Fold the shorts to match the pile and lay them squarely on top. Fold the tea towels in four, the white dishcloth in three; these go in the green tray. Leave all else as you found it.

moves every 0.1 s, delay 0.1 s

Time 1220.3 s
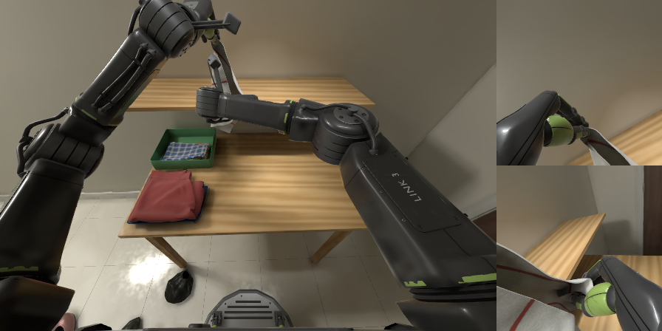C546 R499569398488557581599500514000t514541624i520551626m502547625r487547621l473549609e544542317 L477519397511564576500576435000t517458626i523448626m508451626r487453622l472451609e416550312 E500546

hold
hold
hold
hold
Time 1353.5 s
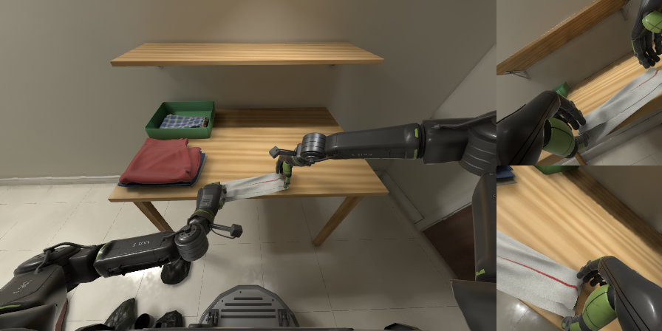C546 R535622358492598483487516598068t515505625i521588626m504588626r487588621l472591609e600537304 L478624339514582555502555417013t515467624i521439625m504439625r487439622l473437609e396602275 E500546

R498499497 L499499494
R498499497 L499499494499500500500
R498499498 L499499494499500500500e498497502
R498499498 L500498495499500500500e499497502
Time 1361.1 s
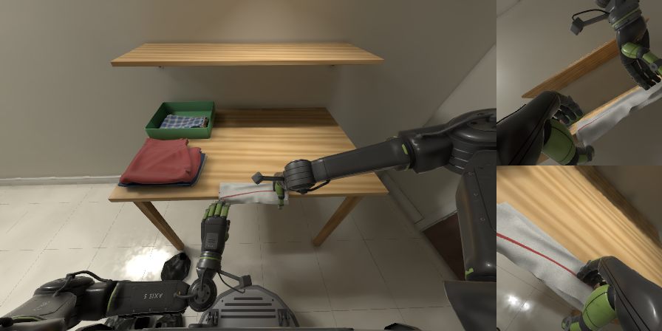C546 R529627340500599485499515599068t515505625i521587625m504588625r487588621l472591609e596539307 L483628324512552584502585447052t515487624i521420625m504420626r487419622l472417610e402612264 E500546

Ri500500499
hold
Rm500501500
hold
Ri500501501
hold
R500501499499501500500
R500501499499502500500
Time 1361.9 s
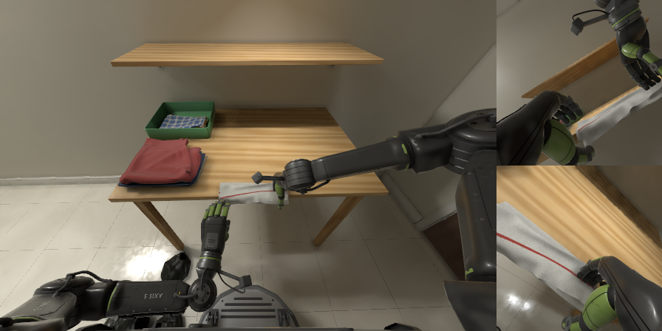C546 R529627340500599485499515599068t515505625i521588625m504588625r487588621l472591609e596539308 L483628324512552584502585447052t515487624i521420625m504420626r487419622l472417610e402612264 E500546

R500501499500502500500
R500501499500502500500
R500501500499502500500
R500502500499502500500m499500501
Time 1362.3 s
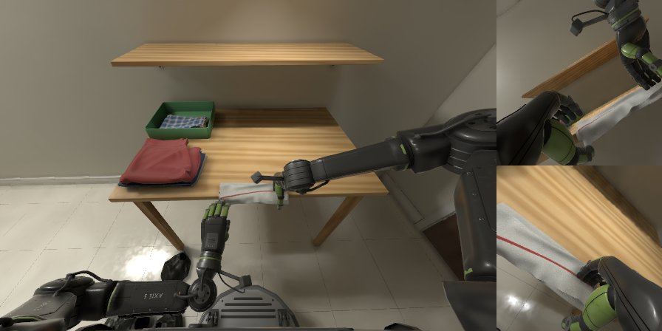C546 R529627340500599485502515599068t515505625i521588625m504589625r487588621l472591609e595539308 L483628324512552584502585447052t515487624i521420625m504420626r487419622l472417610e402612264 E500546

R500502499499502500500
R500501499499502500500
R500502499499502500500
R500502499499502500500i499501500
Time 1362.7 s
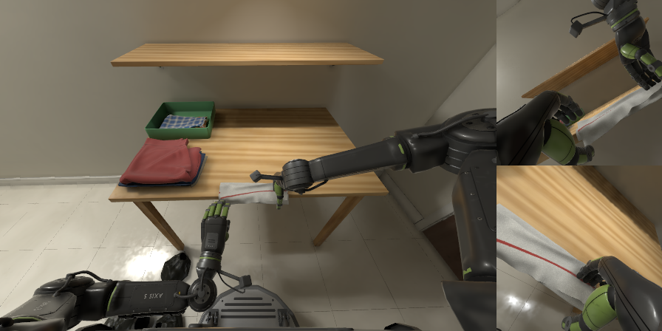C546 R529627340499599485505515599068t515505625i521587626m504588625r487588621l472591609e595540308 L483628324512552584502585447052t515487624i521420625m504420626r487419622l472417610e402612264 E500546

R500502499
Ri500502500
hold
Rm501500500
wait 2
L500494501496500500500
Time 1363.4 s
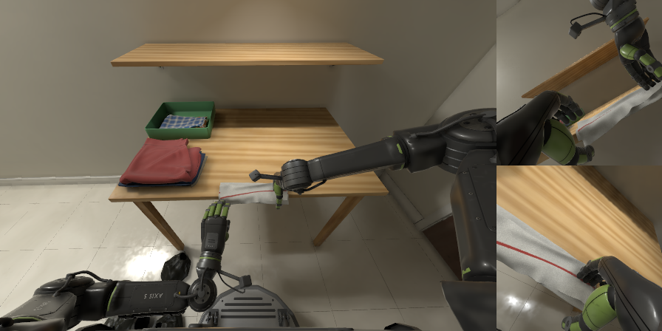C546 R528627340499599485506515599068t515505625i521588626m504588625r487588621l472591609e594540309 L483628324512552584502585447052t515487624i521420625m504420626r487419622l472417610e402612264 E500546

L500489503492499500500
L499487504490499501500
L499488504490499501500
R500501499m500501501 L499489504490499501500
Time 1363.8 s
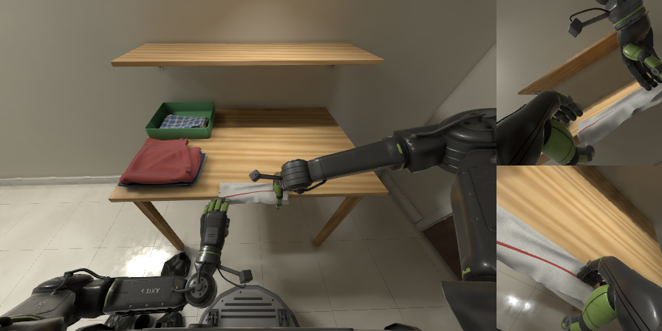C546 R528627340499599485507515599068t515505625i521588626m504588625r487588621l472591609e594540309 L482624326511562577502578437052t515487624i521420625m504420626r487419622l472417610e401611266 E500546

L500489505489500500500e501496512
L500490506489500500500e501495514
L499492507488499501500
Ri500502499 L499493508487499502500
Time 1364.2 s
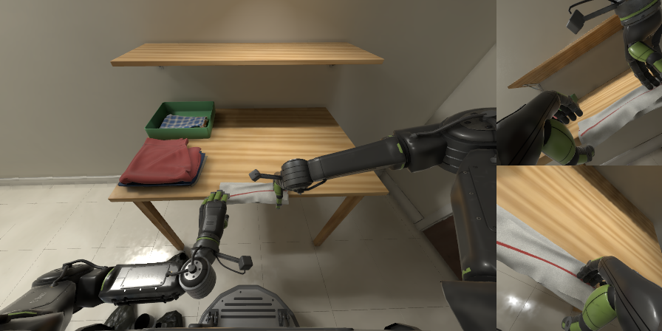C546 R528626340499599485507515599068t515505625i521588626m504588625r487588621l472591609e594539308 L482621328510575566502566425052t515487624i521420625m504420626r487419622l472417610e402609271 E500546

L499493509487500502500
R500502499 L499494509487500501500
Ri500499500 L500495510486500501500
L500495511486499502500
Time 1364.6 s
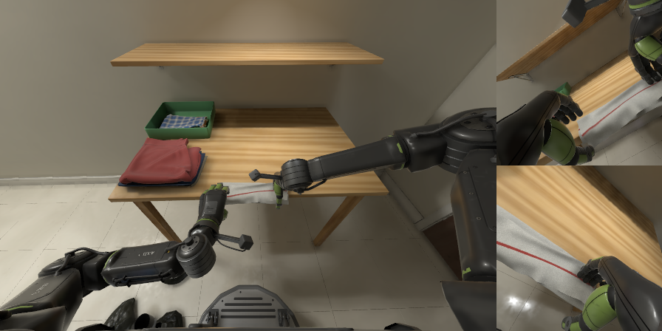C546 R528626340499599485507515599069t515505625i521590625m504588625r487588621l472591609e594540308 L481619331508587549501549413052t515487624i521420625m504420626r487419622l472417610e404607278 E500546

Ri500499501 L499495511486499502500e508491520
L500496511486500502500e507490519
R500501499m500501500 L500497511486500502500e508491518
Ri500499500 L500499511486500502500
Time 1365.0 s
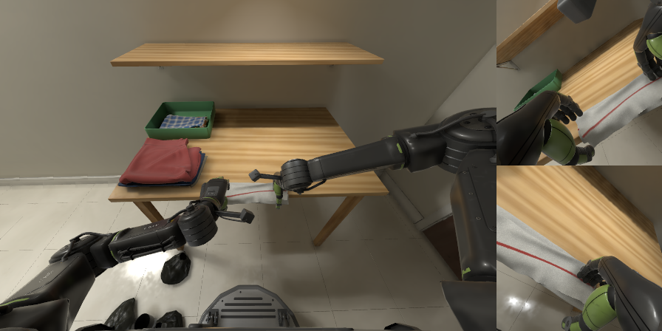C546 R528627340499599485507515599068t515505625i521589626m504588625r487588621l472591609e594540308 L481618336505596529501529404052t515487624i521420625m504420626r487419622l472417610e408603286 E500546

L501500510487500502500
L501500510488500502500
Rm500502501 L501501510488501502500
L501502508489501501500
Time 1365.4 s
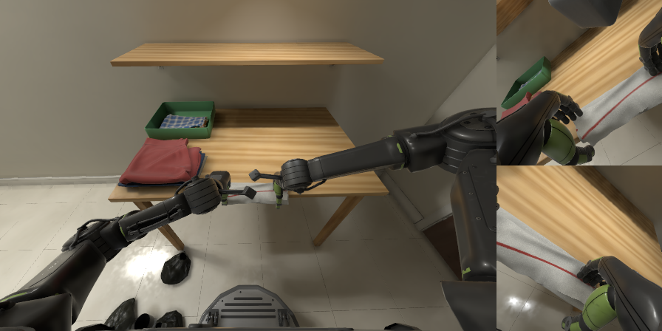C546 R528626340499599485507515599068t515505625i521588625m504587625r487588621l472591609e594540308 L481618339502599511501511401052t515487624i521420625m504420626r487419622l472417610e411601291 E500546

L501503506489500501500
L501504505490500502500
L501505503491501501500
Rm500503500 L500509501492500501500
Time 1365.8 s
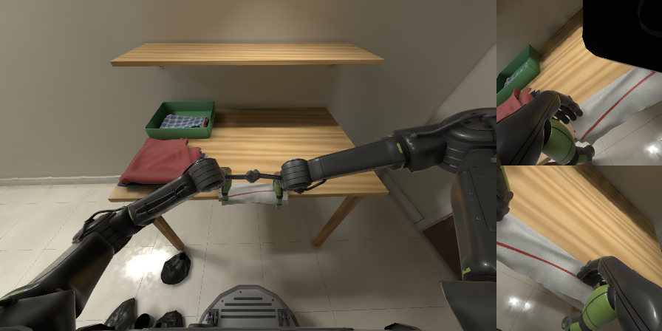C546 R528626340499599485507515599068t515505625i521588625m504587625r487588621l472591609e594540308 L482621342500600492499492400052t515487624i521420625m504420626r487419622l472417610e416599295 E500546

L499511501494500500500
L500508500497500500500
hold
L500499499
